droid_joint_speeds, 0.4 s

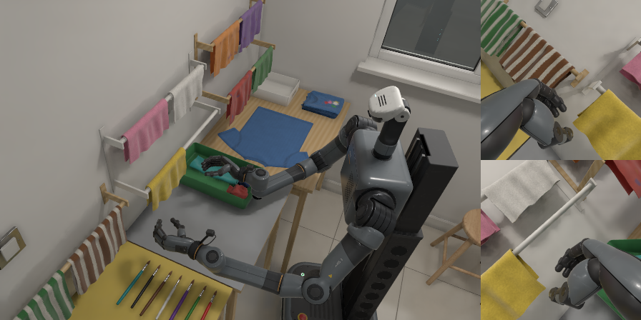R joints 15 21 -38 94 -61 -53 167, 660 -100 200, 90 42 -10, 43 -90 11, 30, tips 17 24 124, 26 70 125, 6 70 125, -15 70 121. L joints 24 30 -20 71 -34 10 153, 750 196 203, 52 -85 -9, -86 -51 -10, 30, tips 17 -24 124, 26 -70 125, 6 -70 124, -15 -70 121. Torso joints 618. Base. Camera 465 1039 1346, 4 -73 -68, -99 -12 7

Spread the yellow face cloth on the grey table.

[0.20, -0.16, 0.17, -0.38, -0.03, 0.21, 0.03, 0.69, 0.000, 0.000, 0.000, 0.000, 0.000, 0.000, 0.000, 0.000, 0.000, 0.000, 0.000, 0.000, 0.39, -0.25, 0.04, -0.58, 0.07, 0.15, -0.22, 0.69, 0.000, 0.000, 0.000, 0.000, 0.000, 0.000, 0.000, 0.000, 0.000, 0.000, 0.000, 0.000, 0.000, 0.000, 0.000, 0.000]
